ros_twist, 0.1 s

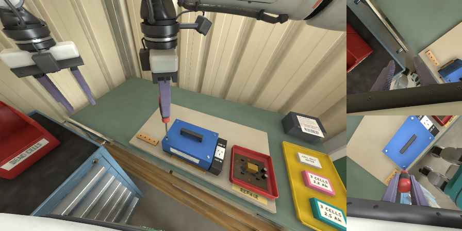R 405 70 267, 0 0 -100, -96 -27 0, 29. L 400 350 256, 0 0 -100, 68 -74 0, 53. Base. Head 8 45. Camera 150 11 497, 70 10 -71, 14 -99 0

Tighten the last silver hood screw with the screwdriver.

right_twist: {linear: {x: 0.009, y: 0.000, z: 0.000}, angular: {x: 0.01, y: 0.00, z: 2.19}}
right_gripper: {position: 0.000}
left_twist: {linear: {x: 0.000, y: 0.000, z: 0.000}, angular: {x: 0.00, y: 0.00, z: 0.00}}
left_gripper: {position: 0.054}
cmd_vel: {linear: {x: 0.000, y: 0.000}, angular: {z: 0.00}}
head: {pan: 0.00, tilt: 0.00}
